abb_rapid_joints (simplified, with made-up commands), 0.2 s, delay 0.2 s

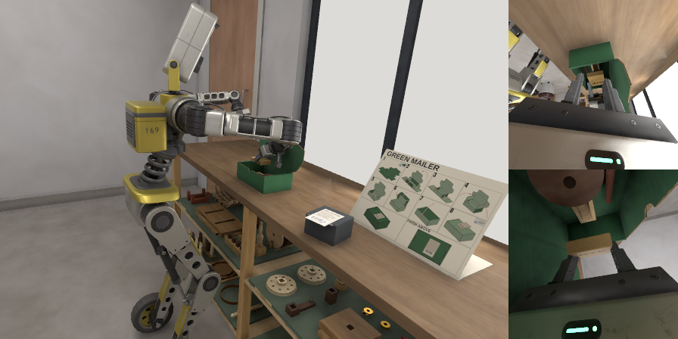R joints 86 30 -105 87 134 -35 117, 478 32 911, -1 79 -62, -100 -1 0, 59. L joints 83 58 -77 88 117 -80 93, 483 221 1000, 0 -58 -82, 91 -35 24, 36. Torso joints 398. Base. Camera -369 -1216 1330, 52 80 -30, 85 -53 6
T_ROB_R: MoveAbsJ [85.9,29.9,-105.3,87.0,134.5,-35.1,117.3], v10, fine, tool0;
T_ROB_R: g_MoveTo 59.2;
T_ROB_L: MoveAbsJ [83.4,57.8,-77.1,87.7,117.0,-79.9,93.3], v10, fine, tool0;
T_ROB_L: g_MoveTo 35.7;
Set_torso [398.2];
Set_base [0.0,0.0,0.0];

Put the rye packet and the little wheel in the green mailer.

T_ROB_R: MoveAbsJ [79.0,26.6,-105.7,80.8,135.9,-33.1,110.0], v200, fine, tool0;
T_ROB_R: g_MoveTo 54.6;
T_ROB_L: MoveAbsJ [83.4,57.8,-77.0,87.8,117.0,-79.9,93.5], v10, fine, tool0;
Set_base [-0.2,0.0,0.0];
